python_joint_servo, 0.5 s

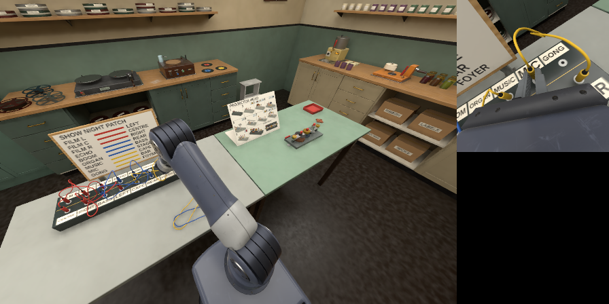R joints -14 61 78 -103 28 127, 717 64 91, 76 -28 -59, -35 -94 0, 12. Torso joints 584. Base. Head -31 45. Camera 11 112 762, 60 -37 -71, -52 -85 0
arm.servo_j([-0.251, 1.056, 1.359, -1.801, 0.490, 2.218])
arm.gripper.move(0.012)
torso.move(0.584)
base.move(0.000, 0.000, 0.000)
head.move(-0.549, 0.787)

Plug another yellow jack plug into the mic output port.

arm.servo_j([-0.249, 1.088, 1.351, -1.842, 0.493, 2.263])
arm.gripper.move(0.000)
